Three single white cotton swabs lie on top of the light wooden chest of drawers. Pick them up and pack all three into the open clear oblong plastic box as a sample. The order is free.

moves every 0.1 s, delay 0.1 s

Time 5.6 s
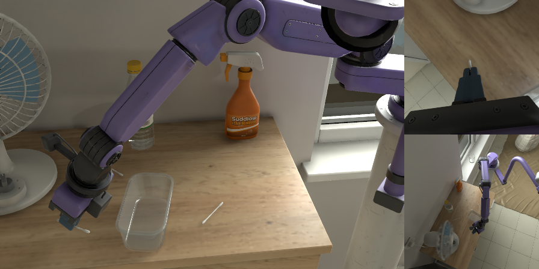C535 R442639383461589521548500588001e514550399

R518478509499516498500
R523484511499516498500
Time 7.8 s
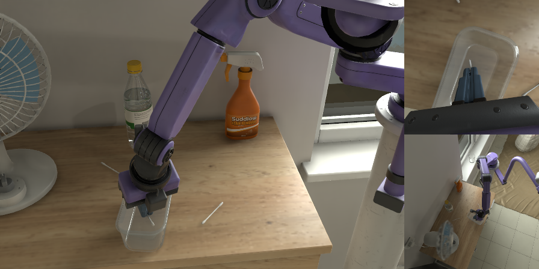C535 R474652398484593534590500544001e519546401

R500505500
hold
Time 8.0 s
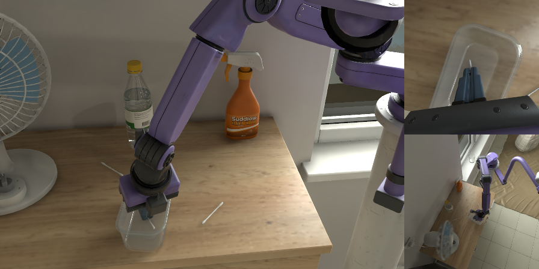C535 R474653398484593534590500544013e519547401

hold
hold
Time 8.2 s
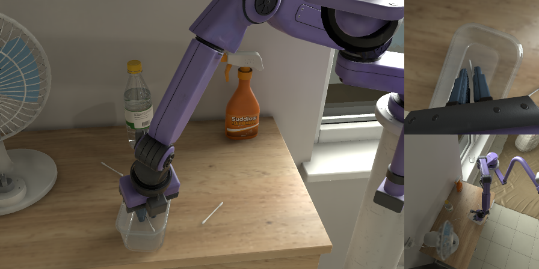C535 R474653398484593534590500544013e519547401

hold
R500487500501499501500
R499473500502497501500
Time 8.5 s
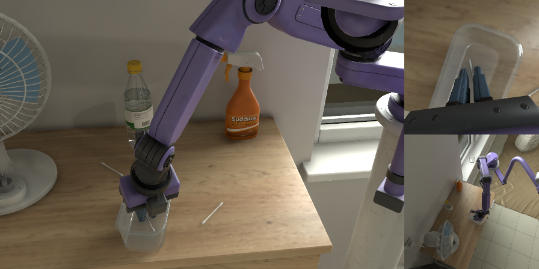C535 R474651398483592534590500545013e520545401

R496463504503494502500
R492460511505492503500
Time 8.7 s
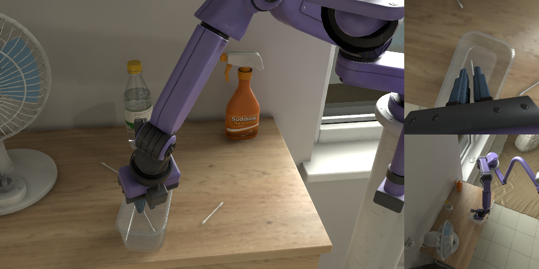C535 R473642399480591535587501549013e522540403

R485470524506490503500
R478484535507489504527
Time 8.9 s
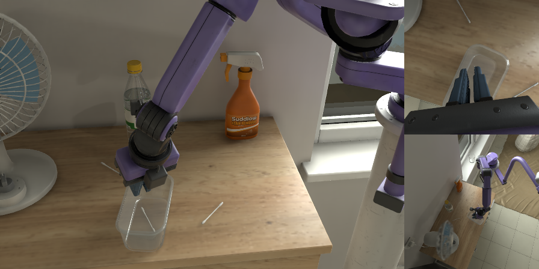C535 R470635404475589538583500555013e524535406

R475497541507488505500
R474507541506488505500
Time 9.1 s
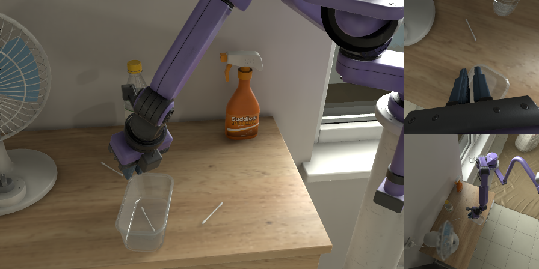C535 R464634413468586540578500563013e523535411

R475514540506488505500
R476517538505489505500
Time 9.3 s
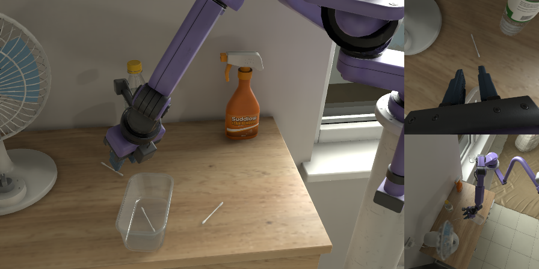C535 R459637422461583541572500570040e521538416

R478519534504491505500
R481518530503493504500
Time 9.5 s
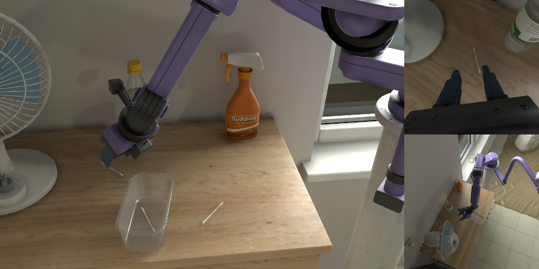C535 R454641430455580540567500574040e518543421

R487514521502495503500
R491509514
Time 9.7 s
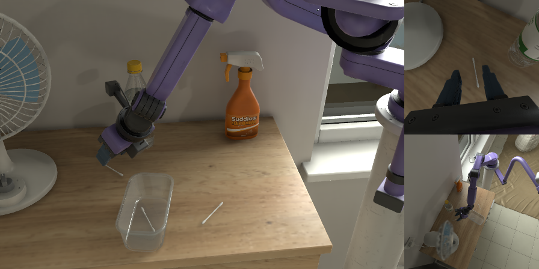C535 R450645436452578539563500577040e517546425

R495504507501499501500
hold
